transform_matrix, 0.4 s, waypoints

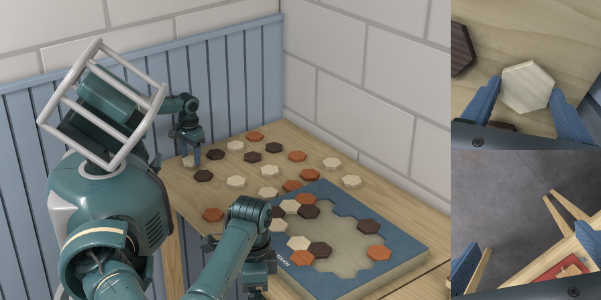R 331 -252 264, 0 0 -100, 0 100 0, 110. L 188 703 25, -1 0 -100, -63 77 1, 57. Base. Camera 274 -1179 1153, 2 86 -51, 100 -4 -4
right matrix: -1.000 0.000 0.000 0.331 0.000 1.000 0.001 -0.252 0.000 0.001 -1.000 0.264; gripper: 0.110
left matrix: -0.773 -0.634 -0.014 0.188 -0.634 0.773 0.004 0.703 0.008 0.012 -1.000 0.025; gripper: 0.057
base: 0.000 0.000 0.000

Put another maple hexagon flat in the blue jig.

right matrix: -1.000 0.000 0.000 0.330 0.000 1.000 0.001 -0.252 0.000 0.001 -1.000 0.264
left matrix: -0.848 -0.530 -0.012 0.216 -0.530 0.848 0.003 0.652 0.009 0.009 -1.000 0.055; gripper: 0.047
